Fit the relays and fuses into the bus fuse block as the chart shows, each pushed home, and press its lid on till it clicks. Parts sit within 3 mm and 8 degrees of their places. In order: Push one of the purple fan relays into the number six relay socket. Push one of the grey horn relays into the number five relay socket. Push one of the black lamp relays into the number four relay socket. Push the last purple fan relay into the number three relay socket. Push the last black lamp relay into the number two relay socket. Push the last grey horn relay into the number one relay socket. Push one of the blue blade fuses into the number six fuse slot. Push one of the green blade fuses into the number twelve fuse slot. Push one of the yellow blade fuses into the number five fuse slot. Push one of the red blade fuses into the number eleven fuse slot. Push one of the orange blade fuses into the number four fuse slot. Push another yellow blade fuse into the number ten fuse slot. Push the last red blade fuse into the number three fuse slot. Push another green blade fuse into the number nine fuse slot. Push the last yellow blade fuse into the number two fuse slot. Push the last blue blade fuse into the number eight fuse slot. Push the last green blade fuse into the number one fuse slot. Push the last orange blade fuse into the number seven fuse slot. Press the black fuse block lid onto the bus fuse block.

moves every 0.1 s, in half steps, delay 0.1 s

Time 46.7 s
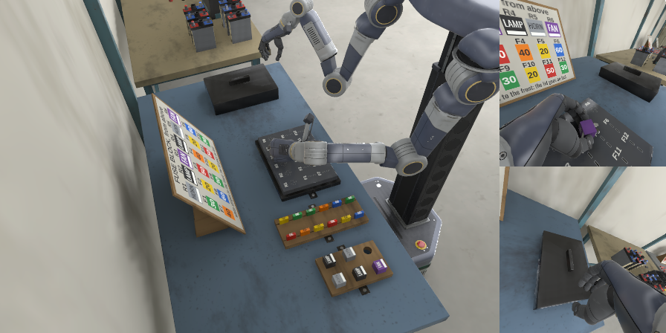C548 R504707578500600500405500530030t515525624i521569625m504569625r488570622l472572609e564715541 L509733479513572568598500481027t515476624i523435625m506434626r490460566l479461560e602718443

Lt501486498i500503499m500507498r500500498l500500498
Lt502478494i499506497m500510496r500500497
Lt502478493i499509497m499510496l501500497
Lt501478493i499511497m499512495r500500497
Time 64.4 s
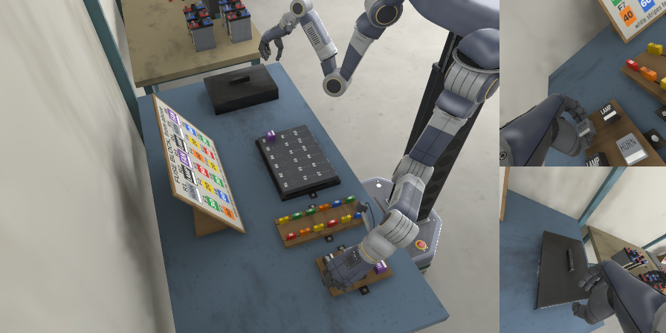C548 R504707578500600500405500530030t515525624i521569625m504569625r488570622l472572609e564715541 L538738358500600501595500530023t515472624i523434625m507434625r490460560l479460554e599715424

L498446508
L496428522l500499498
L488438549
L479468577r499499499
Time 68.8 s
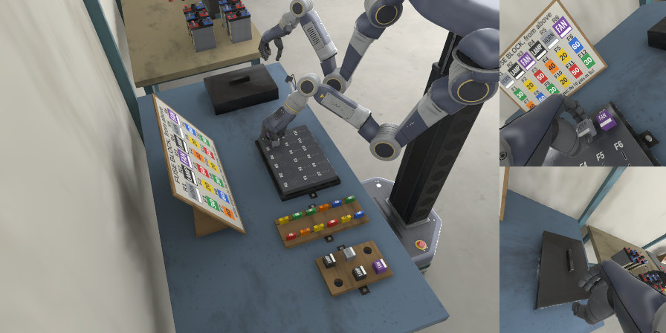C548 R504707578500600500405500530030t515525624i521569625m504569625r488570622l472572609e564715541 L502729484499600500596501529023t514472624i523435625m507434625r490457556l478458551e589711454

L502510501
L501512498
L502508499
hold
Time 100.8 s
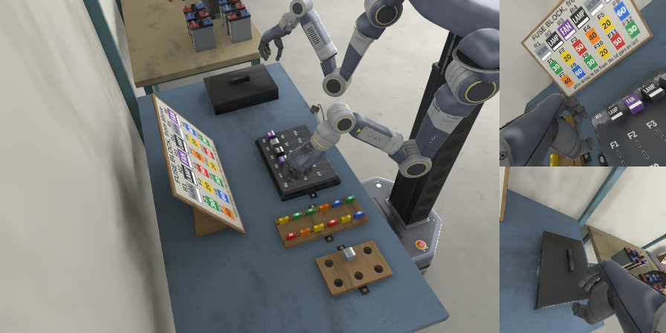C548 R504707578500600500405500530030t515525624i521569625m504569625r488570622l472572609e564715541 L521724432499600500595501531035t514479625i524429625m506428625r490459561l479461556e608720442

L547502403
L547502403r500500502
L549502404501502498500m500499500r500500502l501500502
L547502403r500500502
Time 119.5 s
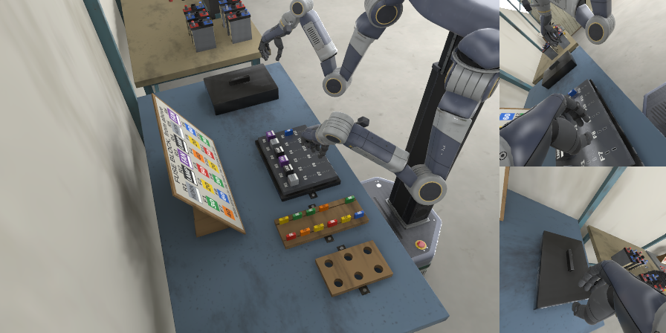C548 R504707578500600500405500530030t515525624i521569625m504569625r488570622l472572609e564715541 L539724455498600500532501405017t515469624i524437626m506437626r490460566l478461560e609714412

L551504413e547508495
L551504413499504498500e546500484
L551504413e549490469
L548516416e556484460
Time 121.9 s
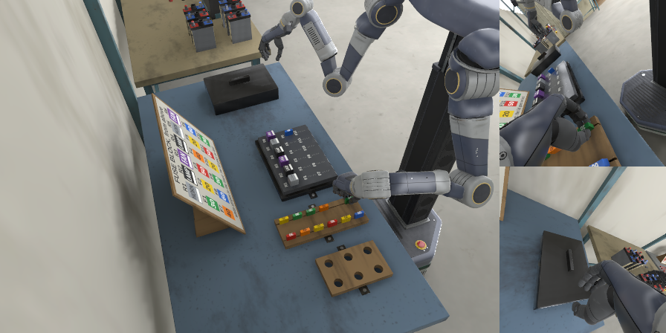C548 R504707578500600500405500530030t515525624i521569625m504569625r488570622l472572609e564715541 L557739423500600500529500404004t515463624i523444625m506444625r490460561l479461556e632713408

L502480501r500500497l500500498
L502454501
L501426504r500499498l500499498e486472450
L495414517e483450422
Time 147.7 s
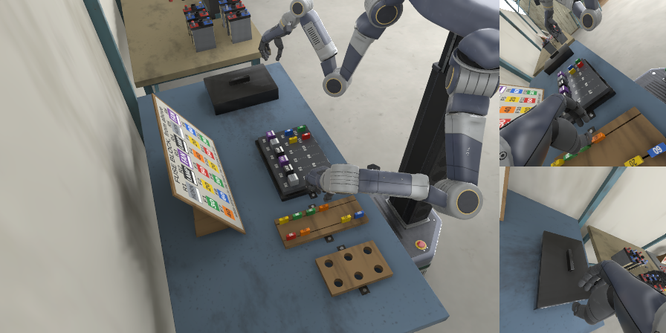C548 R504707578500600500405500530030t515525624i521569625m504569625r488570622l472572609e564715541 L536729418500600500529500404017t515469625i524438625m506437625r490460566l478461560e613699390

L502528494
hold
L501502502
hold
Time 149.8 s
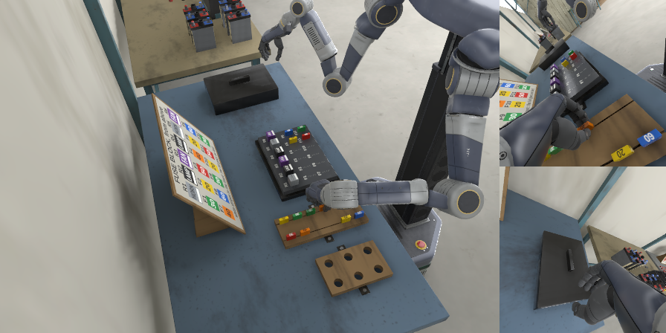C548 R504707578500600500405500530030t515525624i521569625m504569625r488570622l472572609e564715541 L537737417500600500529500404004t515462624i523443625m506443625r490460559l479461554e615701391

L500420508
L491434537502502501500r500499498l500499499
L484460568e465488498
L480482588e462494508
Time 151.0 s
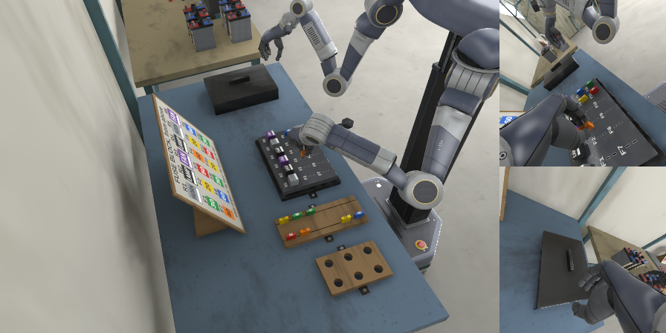C548 R504707578500600500405500530030t515525624i521569625m504569625r488570622l472572609e564715541 L525721464501600501526501404004t515462624i523442625m506443625r490458556l478459551e587696399

L484530576
L492540548
L499542518
L501528502
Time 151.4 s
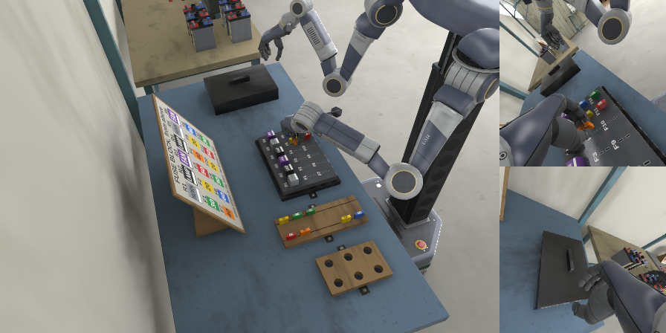C548 R504707578500600500405500530030t515525624i521569625m504569625r488570622l472572609e564715541 L521727478500600502526502404004t515462624i523442625m506443625r490458556l478459551e584698405

hold
hold
hold
L502504499500502500500
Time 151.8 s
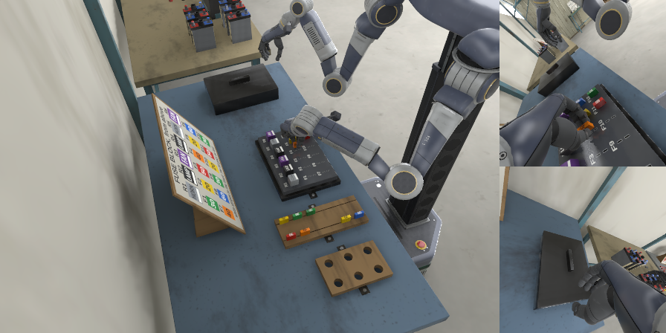C548 R504707578500600500405500530030t515525624i521569625m504569625r488570622l472572609e564715541 L521729478500600502526502404004t515462624i523442625m506443625r490458556l478459551e584699406

L502508499
L502510501e501498496
L502512501
L502512501
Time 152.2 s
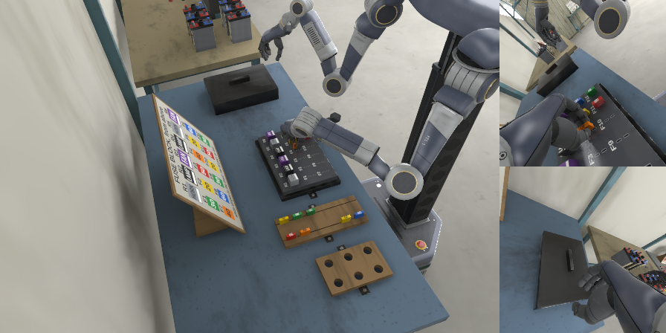C548 R504707578500600500405500530030t515525624i521569625m504569625r488570622l472572609e564715541 L521731477500600502525502403004t515462624i523442625m506443625r490458556l478459551e584698405

L504512501
hold
hold
hold
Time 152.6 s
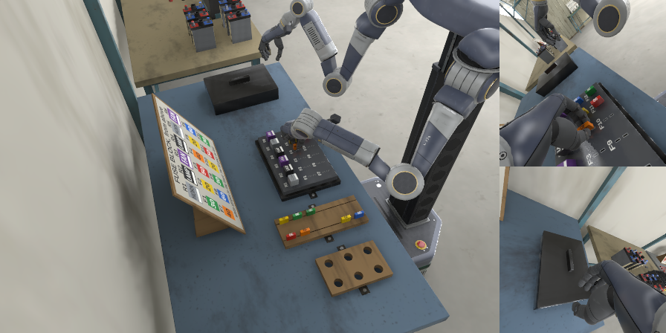C548 R504707578500600500405500530030t515525624i521569625m504569625r488570622l472572609e564715541 L521732478500600502525502403004t515461624i523443625m506443625r490458556l478459551e585699405

L502514501
L502522501499500502500t501481492i498510496r500499500
L502526501
L502526499
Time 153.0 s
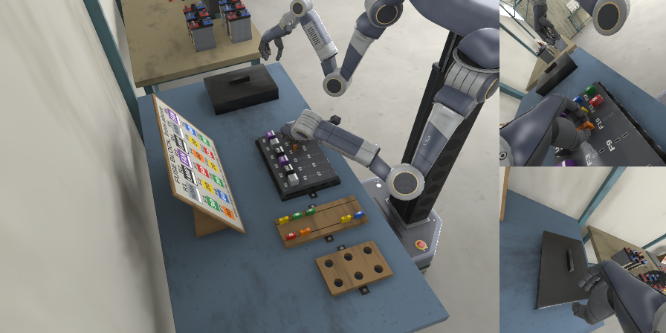C548 R505706578500600500405500530030t515525624i521569625m504569625r488570622l472572609e564715541 L521734478498600502526503403003t515462624i523443625m506444625r490457556l478459551e586700406

L502524499
hold
hold
L502510501t501490497i500505498m500505498
L502502501t501500500i500501500m500501500
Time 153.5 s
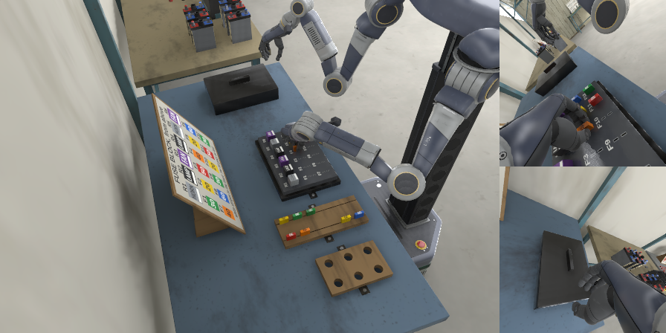C548 R505707578500600500405500530030t515525624i521569625m504569625r488570622l472572609e564715541 L521734478498600502526503403004t515462624i523443625m506444625r490457556l478459551e586700406

L502498501t500501500i500498500m500499500
L502492501t500502500i499497500m500497500
L502470499t500503500i500496500m500496500
L505450491
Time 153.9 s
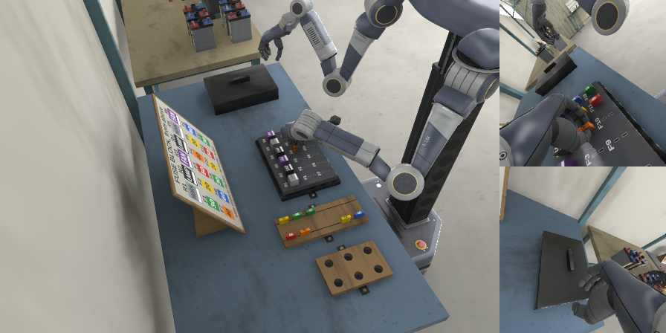C548 R504707578500600500405500530030t515525624i521569625m504569625r488570622l472572609e564715541 L521731478499600502525502403010t515465624i523440625m506441625r490457556l478459551e585699405

L517454463t500503500i500499500m500498500r500501502l500501501
L529470431500498500500m500498500e537498461
L537486411t500502500i501499500r500502506l501502505
L540496406r500501504l501501504
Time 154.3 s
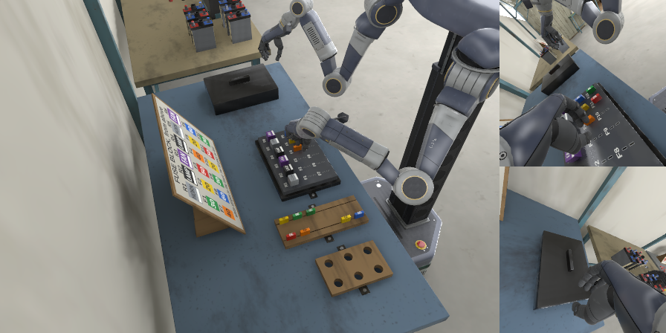C548 R504707578500600500405500530030t515525624i521569625m504569625r488570622l472572609e564715541 L526724465498600502526502404015t515468624i523439625m506438625r490459559l478460553e592699399

L540502406499500498500
L540504406r500500502l500500502
L540502406498498499500r500500502e564504475
L541502404498498499500r500500502l500500502
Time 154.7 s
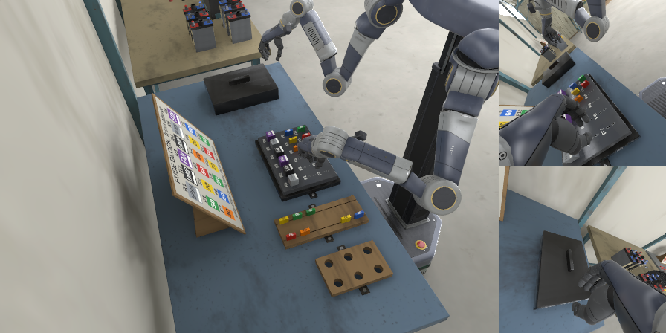C548 R504707578500600500405500530030t515525624i521569625m504569625r488570622l472572609e564715541 L535724444499600502527502404016t515469624i524438625m506438625r490459563l478461557e607701393

L541502404r500500502
L539502405499500498500r500500502l501500502
L539502405r500500502
L539506405498498499500e546490484
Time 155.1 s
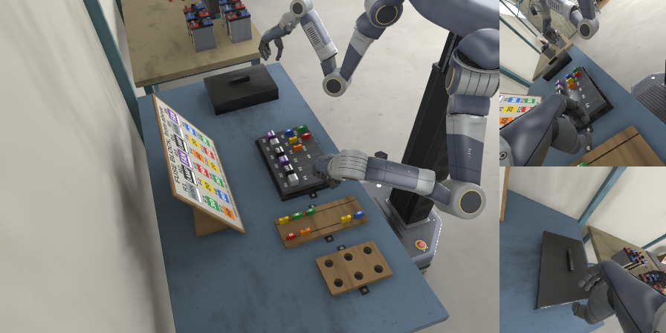C548 R504707578500600500405500530030t515525624i521569625m504569625r488570622l472572609e564715541 L544724423499600501528501404016t515469624i524438625m506438625r490459565l479461559e618701391

L537516409498498499500
L535528418
L524538449
L511542478
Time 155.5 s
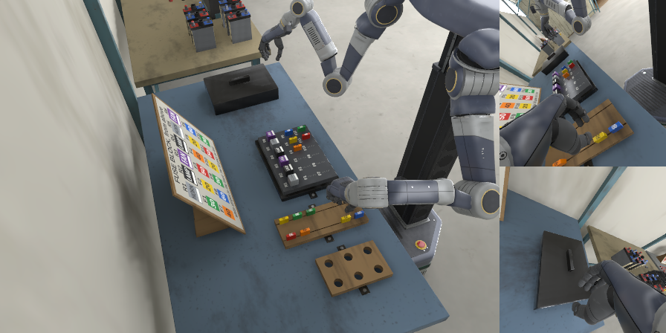C548 R504707578500600500405500530030t515525624i521569625m504569625r488570622l472572609e564715541 L551729406499600501529501404016t515469624i524438625m506438625r490459566l479461559e626701390

L504528495
hold
hold
hold
hold
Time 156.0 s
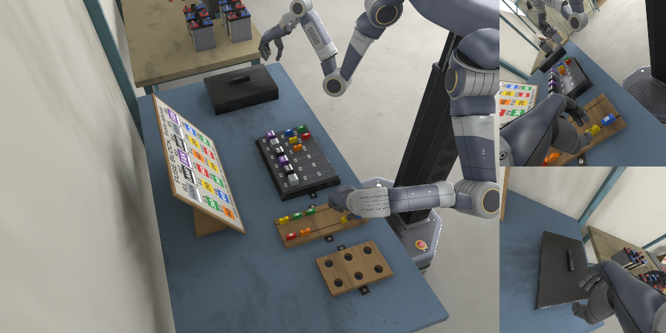C548 R504707578500600500405500530030t515525624i521569625m504569625r488570622l472572609e564715541 L551732405500600500529500404016t515469624i524438625m506438625r490459566l479461559e627702391

L501518502
L502532501t500496500i500502500m500504500
L502534501t500495500i500503500
L502528501m500504500
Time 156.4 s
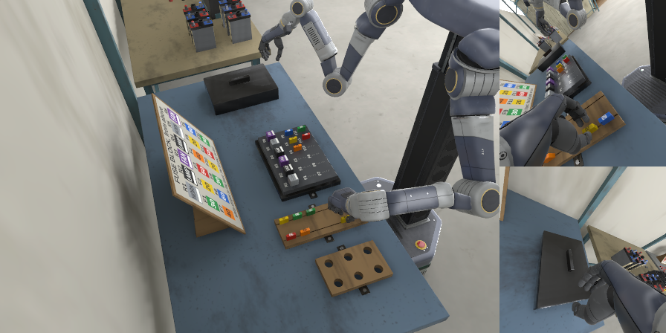C548 R504707578500600500405500530030t515525624i521569625m504569625r488570622l472572609e564715541 L551737405500600500529500404011t515466624i524439625m506440625r490459566l479461559e627703393

L502518501t500496500i500504500m500505500
Lt500496500
Lt500501500i500504500m500499500
L502502501t500496499i499500500m500502499
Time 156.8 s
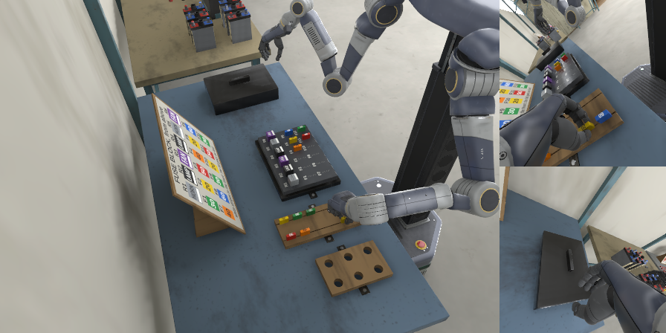C548 R504707578500600500405500530030t515525624i521569625m504569625r488570622l472572609e564715541 L551739406500600500529500404007t515464625i524442625m506443626r490459566l479461559e628704394

Lt501488496i499504499m500506497r500500498l500500499
Lt502480493i498507497m500510496r500500497l500500497
Lt503479491i498509496m499510495l501500497
L502502501t502479492i498510496m499511495r500500497
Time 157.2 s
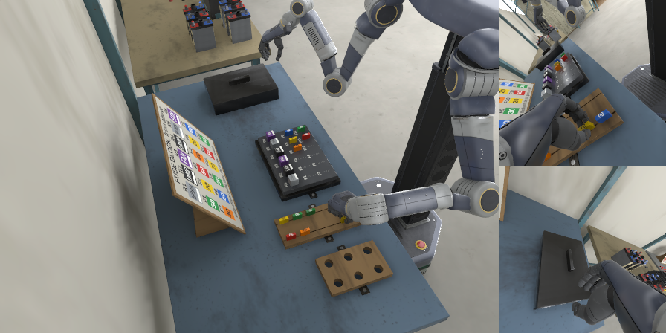C548 R504707578500600500405500530030t515525624i521569625m504569625r488570622l472572609e564715541 L551740406500600500529500404004t515462624i523443625m507444625r490459563l479461557e628704394

L502498501t502480492r500500497l501499498
L502482501l500500498e500490487
L502458501r500500497l500500498
L501432502l500500498
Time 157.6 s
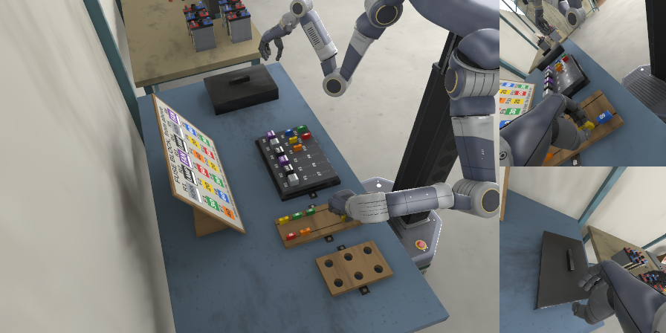C548 R504707578500600500405500530030t515525624i521569625m504569625r488570622l472572609e564715541 L551735406500600500529500404004t515462624i523443625m507444625r490459560l479460554e628702391

L499416512
L491434543r500499497l500499498
L484464576
L478488596e469506507
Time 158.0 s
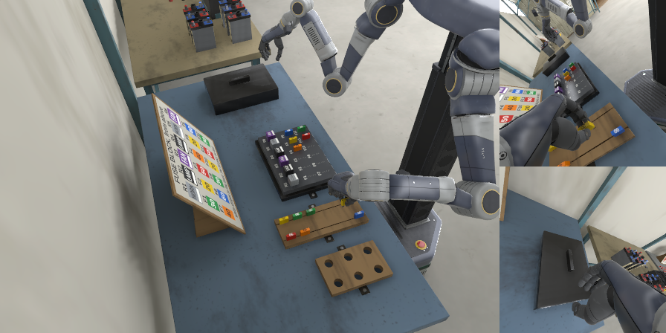C548 R504707578500600500405500530030t515525624i521569625m504569625r488570622l472572609e564715541 L549721414500600500529500404004t515462624i523443625m507444625r490459557l478460552e623700389

L479498600502502501500e467506511
L479502600i499509497r500499499l500499499e463508514
L479502600
L479502600
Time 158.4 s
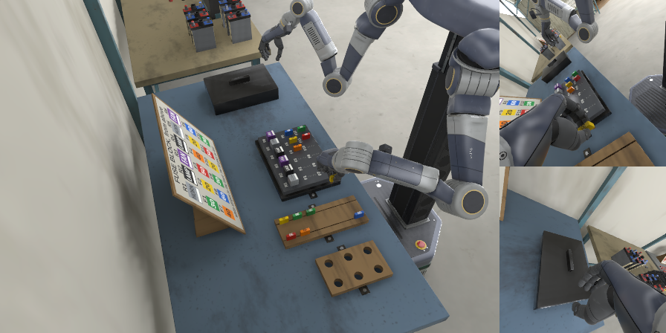C548 R504707578500600500405500530030t515525624i521569625m504569625r488570622l472572609e564715541 L544721436500600500528500404004t515462624i524443625m507444625r490458556l478459551e614702391

L479500600502502501500
L479502600
L479502598
L479502598e441492522
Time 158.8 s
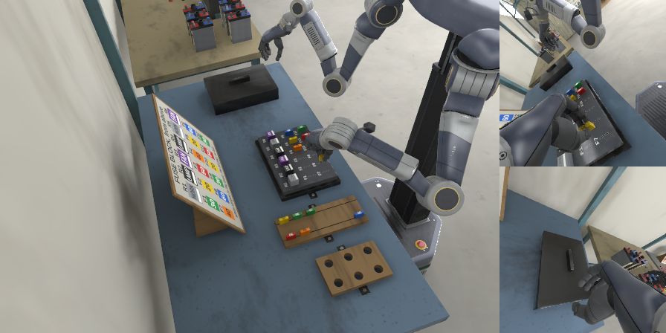C548 R504707578500600500405500530030t515525624i521569625m504569625r488570622l472572609e564715541 L538721458500600501527501404004t515462624i524443625m507444625r490458556l478458551e602702396

L479502598e438490526
L479514594501500502500e447496532
L482528582e461502534
L489540551
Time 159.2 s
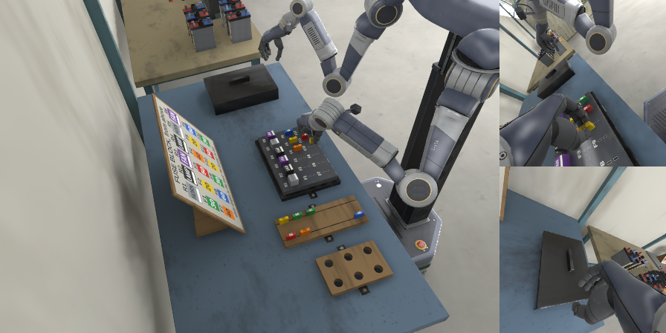C548 R504707578500600500405500530030t515525624i521569625m504569625r488570622l472572609e564715541 L533723479500600501527501404004t515462624i524443625m507444625r490458556l478458551e589700403

L496544520
L501530502
hold
hold
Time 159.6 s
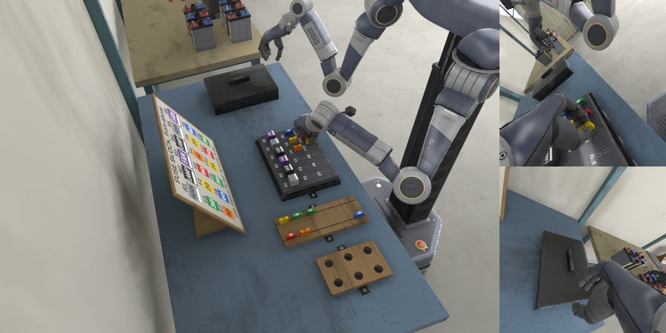C548 R504707578500600500405500530030t515525624i521569625m504569625r488570622l472572609e564715541 L533729481499600501527502404004t515462624i524443625m507444625r490458556l478458551e591703405

hold
hold
hold
L501500498
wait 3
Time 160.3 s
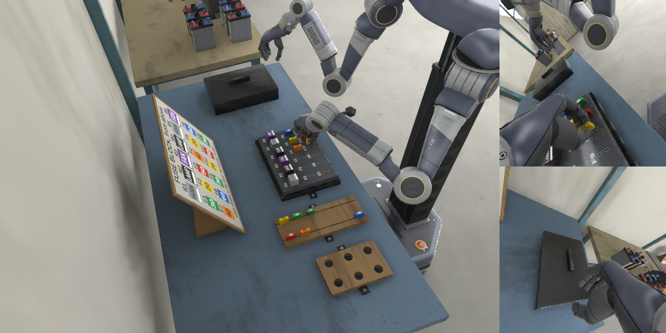C548 R504707578500600500405500530030t515525624i521569625m504569625r488570622l472572609e564715541 L533729481499600501527502404004t515462624i524443625m507444625r490458556l478458551e591702405

L502506501
L503510503
L503510503
L502510501
L502512501
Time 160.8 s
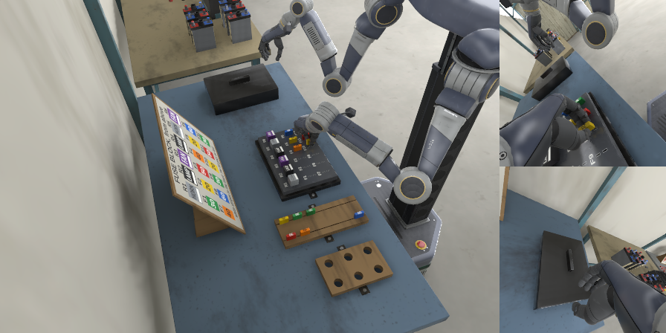C548 R504707578500600500405500530030t515525624i521569625m504569625r488570622l472572609e564715541 L533731481499600501527501404004t515462624i524443625m507444625r490458556l478458551e591703405

L502512501
L502510499
hold
hold
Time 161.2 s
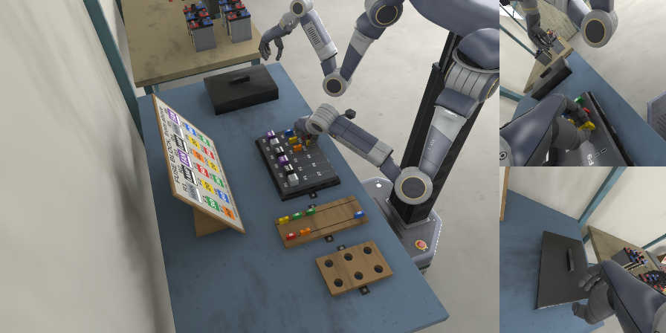C548 R504707578500600500405500530030t515525624i521569625m504569625r488570622l472572609e564715541 L533732481499600502527502404004t515462624i524443625m507444625r490458556l478458551e592704405

L501516498502498499500
L501524498504498499500
L502526499
L502528499
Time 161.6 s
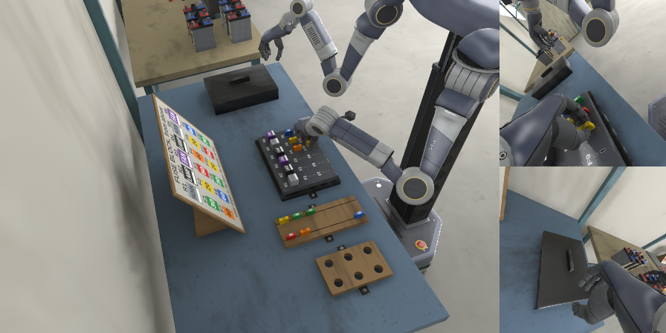C548 R504707578500600500405500530030t515525624i521569625m504569625r488570622l472572609e564715541 L533733481499600504528504404003t515462624i524443625m507444625r490458556l478458551e594705406

hold
hold
L500510500t502485495i498506498m499508497r500499500
L500502500t501495498i499502499m500503499
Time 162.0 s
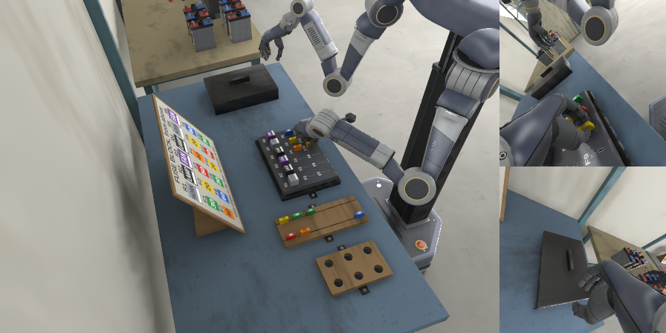C548 R505707578500600500405500530030t515525624i521569625m504569625r488570622l472572609e564715541 L533734481499600504528504404003t515462624i524443625m507444625r490458556l478458551e594705406

L500500500t500501500i500499500m500499500r500501500
L501492498t500502500i501498500m500498500r500501500
L501470498t500503500i501497500m500497500
L500450492t500503500i500496500m500496500
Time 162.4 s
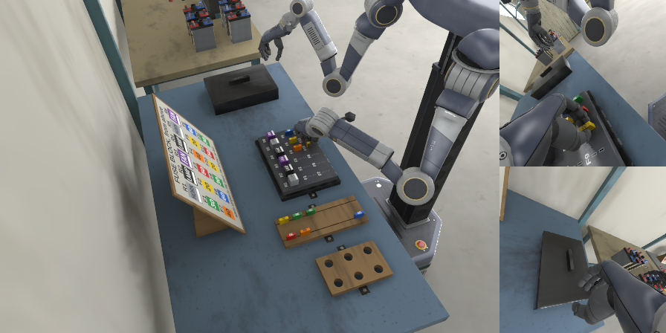C548 R504707578500600500405500530030t515525624i521569625m504569625r488570622l472572609e564715541 L533733481499600504528504404008t515464624i524441625m507441626r490458556l478458551e593704405

L491456460t500503500i500497500r500500501l500500501e489476474
L481472423t500503500r500500503l500501504
L475488403498500499500r500501503l500501503
L473498400i499500500r500501506l501502505
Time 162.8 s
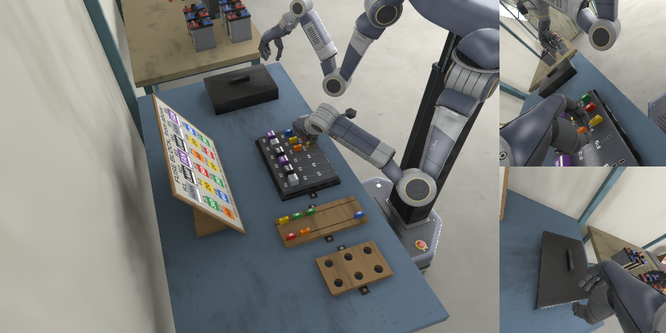C548 R504707578500600500405500530030t515525624i521569625m504569625r488570622l472572609e564715541 L530724470499600503528504404015t515468624i524438625m507438626r490458558l478459553e593700399

L473502400l500500503
L473502400498500499500r500501504l500500503
L473502400r500501503l500500502
L473500400498498499500l501501503e502472471
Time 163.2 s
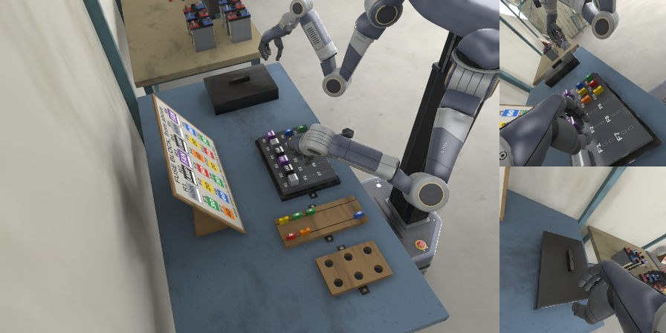C548 R504707578500600500405500530030t515525624i521569625m504569625r488570622l472572609e564715541 L523724447499600503528503404016t515469624i523438625m507438626r491460564l478460557e596697394

L473500400r499500502l501501502
L473502400498500499500
L475502401
L475502401
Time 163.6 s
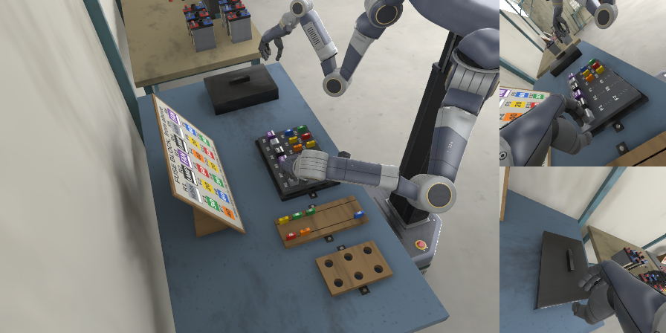C548 R504707578500600500405500530030t515525624i521569625m504569625r488570622l472572609e564715541 L517724425500600502528502404016t515469624i523438625m507438626r490460566l479461560e594691389

L473500400498498501500
L473502402
L473514407496500499500e470456489
L477526416e466458496
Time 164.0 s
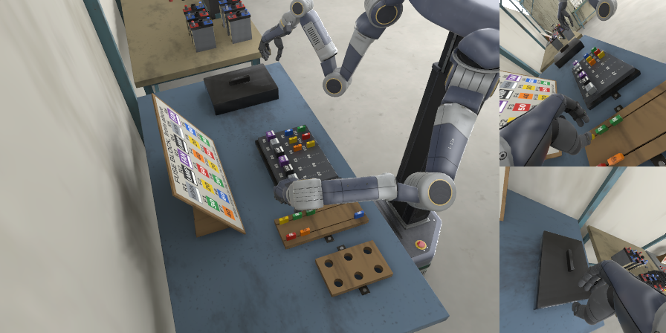C548 R504707578500600500405500530030t515525624i521569625m504569625r488570622l472572609e564715541 L511724403500600501529501404016t515469624i523438625m507438626r490460566l479461560e589682386

L485538444
L495544475i500499500
L502530494
hold
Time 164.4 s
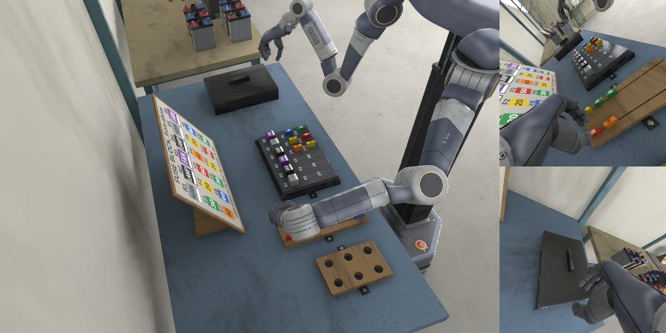C548 R504707578500600500405500530030t515525624i521569625m504569625r488570622l472572609e564715541 L509732393501600500529500404016t515469624i523437625m507438626r490460566l479461560e585680387

L502502501
hold
L502504501
L502516501499498502500
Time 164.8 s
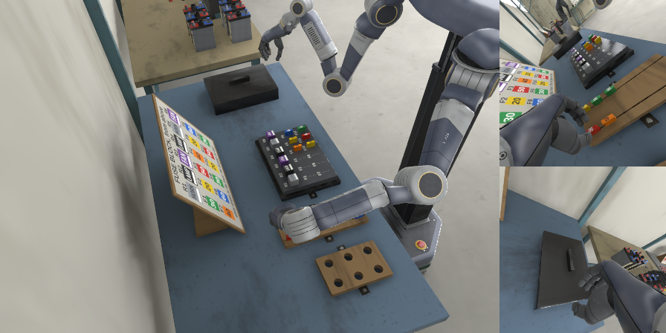C548 R504707578500600500405500530030t515525624i521569625m504569625r488570622l472572609e564715541 L509733393501600500529500404016t515469624i523437625m507438626r490460566l479461560e585680387

L504528501t500497500i500503500m500505499
L504532499t500496500i500504500m500506499
L502528499t500496500i500504500m500505500
L502518501t500496500i500504500m499504500
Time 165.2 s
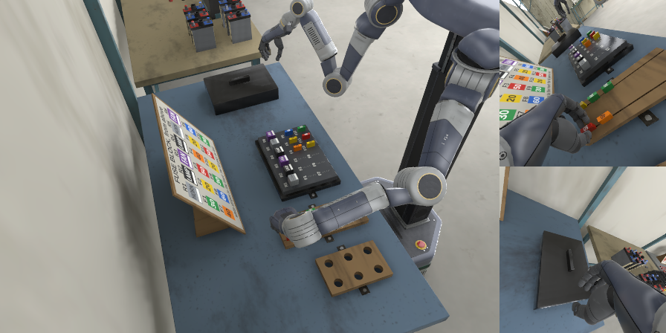C548 R504707578500600500405500530030t515525624i521569625m504569625r488570622l472572609e564715541 L509739392500600500529500404009t515465624i524440625m507443625r490460566l479461560e585683389

Lt500496500i500504500m499500500
Lt500501500i500504500
L502502501t500499500i500501500m500501500
Lt501491497i499503499m500506498r500499499l500500499
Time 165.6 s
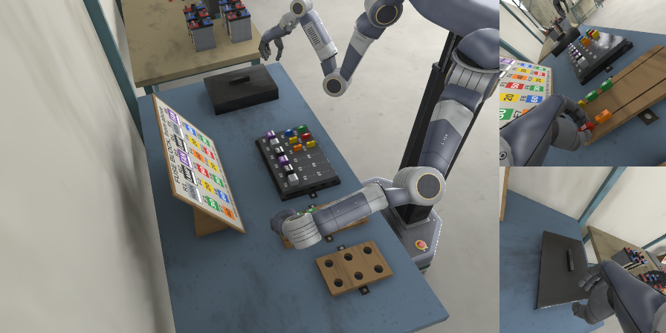C548 R504707578500600500405500530030t515525624i521569625m504569625r488570622l472572609e564715541 L509739393500600500529500404007t515465625i524443626m506443625r490460566l479461560e585683389

Lt502482494i499506497m500509496r500500497l500500497
Lt502478491i498509496m499510495l501500497
L502502501m499510495r500500497
L502498501t502480492i498509496r500500497l501499497
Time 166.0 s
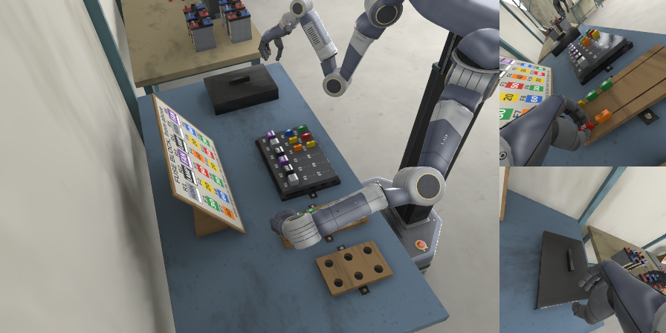C548 R504707578500600500405500530030t515525624i521569625m504569625r488570622l472572609e564715541 L509740393500600500529500404004t515462624i523443625m506444625r490460563l479461557e585683389

L502480501i498510496
L502458501r500500497l500500498
L503432503r500499497l500500498
L505418510e508478479
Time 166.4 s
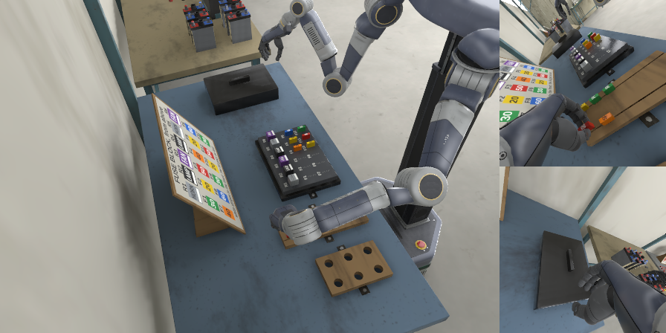C548 R504707578500600500405500530030t515525624i521569625m504569625r488570622l472572609e564715541 L509731393500600500529500404004t515462624i523443625m506444625r490460559l479460554e586681387

L511434541502500501500e515492484
L518462574m500511495r500499498l500499498
L520484594
L521496598
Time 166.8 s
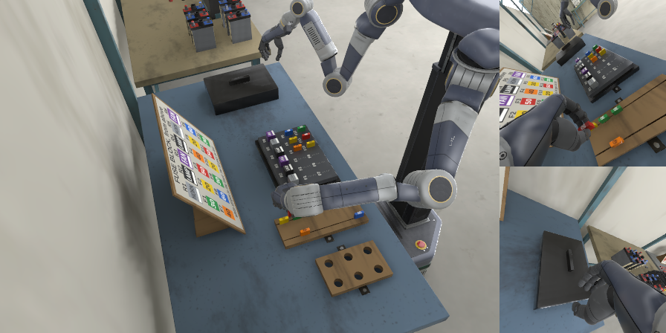C548 R504707578500600500405500530030t515525624i521569625m504569625r488570622l472572609e564715541 L512721407499600500530500404004t515462624i523443625m507444625r490459557l478459552e591684386

L521502600502502501500r500499499l500499499
L521502600e508526515
L522502600e504522514
L523502599
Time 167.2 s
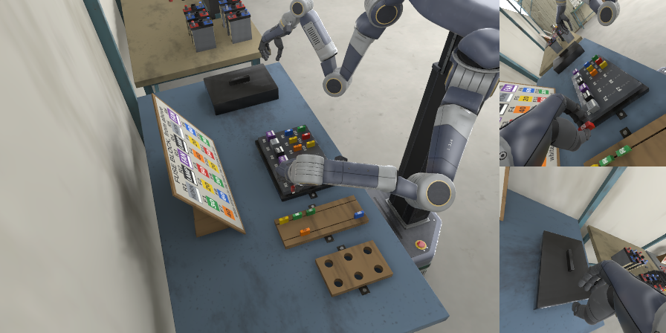C548 R504707578500600500405500530030t515525624i521569625m504569625r488570622l472572609e564715541 L516721429499600501529501404004t515462624i523443625m507444625r490458556l478458551e593690389

L523500599502502501500
L521500598
L522502600
L521504598e485510523
